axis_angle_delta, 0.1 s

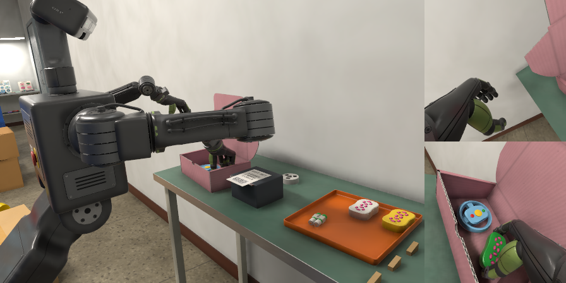R 487 33 20, 0 -1 -100, 88 47 0, 80, tips 15 -1 125, 24 96 127, 6 92 125, -10 42 56, -22 42 51. L 541 373 166, 18 1 -98, -98 -6 -18, 50, tips 15 -15 124, 21 -79 125, 4 -80 125, -12 -80 122, -27 -82 109. Base. Camera -125 -833 435, 54 80 -26, 81 -58 -8

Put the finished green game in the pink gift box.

right position: 0.0 0.0 0.0; gripper: 6.5; thumb: 0.0 2.2 0.1; index: -0.1 -0.4 0.1; middle: 0.1 -1.4 -0.1; ring: -0.1 0.1 0.0; little: 0.0 0.0 0.0
left position: 0.0 0.0 0.0; rotation: 0.93 0.37 0.00 0.1; gripper: 4.9; thumb: 0.0 0.0 0.0; index: 0.0 0.0 0.0; middle: 0.0 0.0 0.0; little: 0.0 0.0 0.0
